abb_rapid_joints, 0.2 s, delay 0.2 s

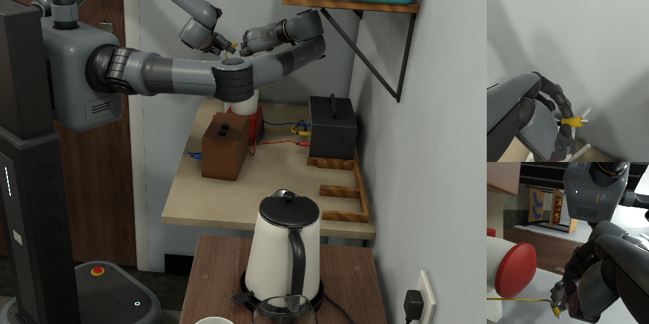R joints 52 90 -49 85 -19 94 20, 501 -257 278, 40 74 -54, -88 47 -1, 0, tips 16 41 107, 24 52 108, 6 44 69, -13 41 62. L joints 134 17 -105 87 -103 85 11, 557 -127 243, 81 -32 -49, -31 -95 9, 0, tips 14 -35 108, 25 -54 110, 6 -46 63, -14 -43 56. Torso joints 578. Base. Camera -732 -1361 798, 65 59 -48, 69 -72 5
T_ROB_R: MoveAbsJ [52.4,89.9,-48.7,85.3,-19.4,94.4,20.1], vmax, fine, tool0;
T_ROB_R: g_MoveTo 0.0;
T_ROB_R: Set_thumb [16.3,40.8,107.0];
T_ROB_R: Set_index [24.4,51.6,108.3];
T_ROB_R: Set_middle [5.6,44.1,69.0];
T_ROB_R: Set_ring [-13.3,41.4,61.7];
T_ROB_L: MoveAbsJ [134.5,17.2,-104.5,86.7,-103.4,84.9,10.7], vmax, fine, tool0;
T_ROB_L: g_MoveTo 0.0;
T_ROB_L: Set_thumb [14.4,-34.5,107.6];
T_ROB_L: Set_index [24.5,-54.1,109.8];
T_ROB_L: Set_middle [5.6,-45.6,62.8];
T_ROB_L: Set_ring [-13.6,-43.2,56.5];
Set_torso [578.1];
Set_base [0.0,0.0,0.0];

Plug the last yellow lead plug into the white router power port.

T_ROB_R: MoveAbsJ [50.8,92.0,-48.3,86.2,-18.3,94.3,19.2], vmax, fine, tool0;
T_ROB_R: Set_thumb [16.4,42.9,106.3];
T_ROB_R: Set_index [24.3,50.1,108.0];
T_ROB_R: Set_middle [5.6,44.1,68.9];
T_ROB_R: Set_ring [-13.2,41.2,62.2];
T_ROB_L: MoveAbsJ [134.6,14.9,-103.3,84.6,-103.7,84.4,9.7], vmax, fine, tool0;
T_ROB_L: Set_thumb [21.5,-53.0,97.2];
T_ROB_L: Set_index [23.6,-35.4,94.9];
T_ROB_L: Set_middle [5.6,-45.6,62.7];
T_ROB_L: Set_ring [-13.6,-43.2,56.6];
Set_base [0.0,0.0,1.4];
